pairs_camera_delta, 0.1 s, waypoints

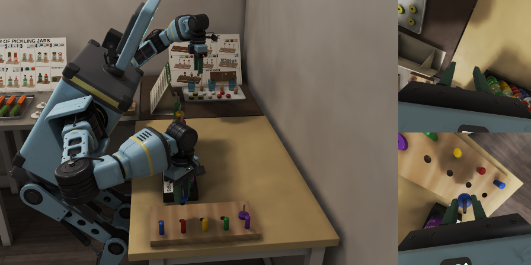R -52 195 1268, -1 89 46, -62 35 -70, 31. L -4 -286 1864, -1 89 45, 33 43 -84, 42. Base. Camera 861, 1 -89 -46

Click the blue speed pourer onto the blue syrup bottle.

R: position x=+0 y=-76 z=+12 rotation rx=-0.4 ry=+0.0 rz=+0.2 grip=-31 | L: position x=+0 y=+0 z=+0 | base forward=+0 left=+0 turn_left=+0.0
